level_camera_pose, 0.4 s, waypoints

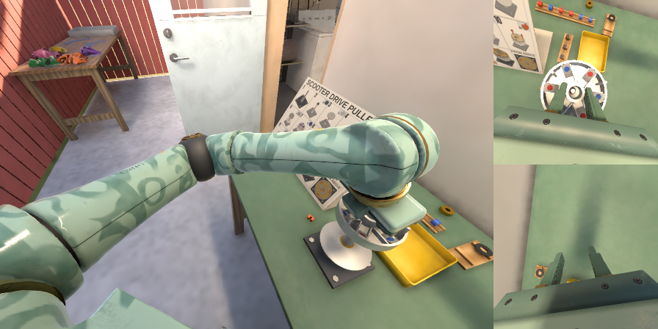R 532 340 40, 27 91 -31, -77 1 -64, 46. L 243 311 186, 47 87 16, 32 1 -95, 33. Base. Camera 522, 0 70 72, 100 0 0
R633585260527591469423501436046 L561578296547587516532501405033 B500500500

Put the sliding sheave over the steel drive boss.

L561579297547586518533501406023
